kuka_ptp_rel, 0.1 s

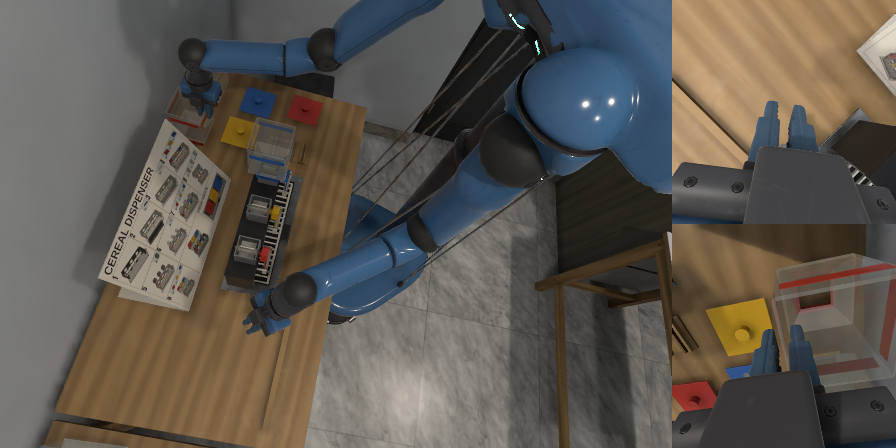R joints 1 30 55 0 -86 -75, 609 -230 150, 0 0 -100, 96 -28 0, 14. L joints 23 -7 99 0 -62 0, 468 384 143, 46 20 -87, 40 -92 0, 14. Torso joints 805. Base. Camera 450 506 1179, -19 -35 -92, -98 6 18

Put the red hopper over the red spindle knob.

R: GRIP(0.1)
